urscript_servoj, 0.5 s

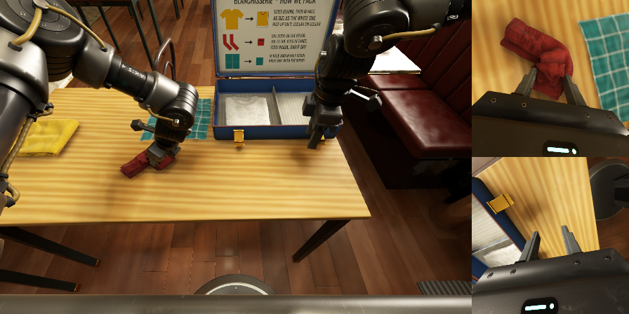R joints 122 26 -119 112 -66 22 93, 491 -198 172, 0 0 -100, -99 16 1, 43. L joints 106 7 -136 102 -71 -5 66, 541 254 27, 21 45 -86, 90 -43 0, 54. Torso joints 649. Base. Head 0 52. Camera 125 0 557, 61 0 -79, 0 -100 0
servoj([2.1312, 0.4489, -2.0792, 1.9541, -1.1522, 0.3790, 1.6193]) # right
rq_move(156) # right
servoj([1.8533, 0.1250, -2.3810, 1.7887, -1.2459, -0.0933, 1.1449]) # left
rq_move(131) # left
set_torso([0.649])
set_base([0.000, 0.000, 0.0000])
set_head([0.0012, 0.9090])

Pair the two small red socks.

servoj([1.8527, 0.1252, -2.3813, 1.7872, -1.2454, -0.0932, 1.1436]) # left
rq_move(145) # left
set_base([0.000, 0.000, 0.0001])
